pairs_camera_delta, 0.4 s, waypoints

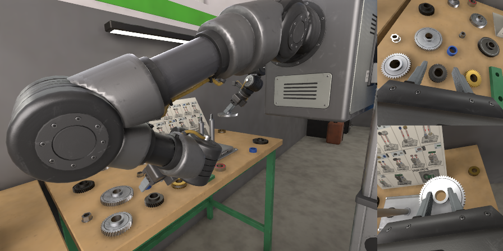R 229 -87 1094, -51 63 58, 61 -21 76, 37. L -110 173 574, -49 62 61, 65 -20 73, 62. Base. Camera 358, -6 -97 -22

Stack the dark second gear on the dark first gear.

R: position x=-98 y=-25 z=-139 rotation rx=-0.1 ry=-3.0 rz=-0.1 grip=-10 | L: position x=+0 y=+0 z=-1 rotation rx=+0.1 ry=+0.0 rz=+0.0 | base forward=+0 left=+0 turn_left=+0.0
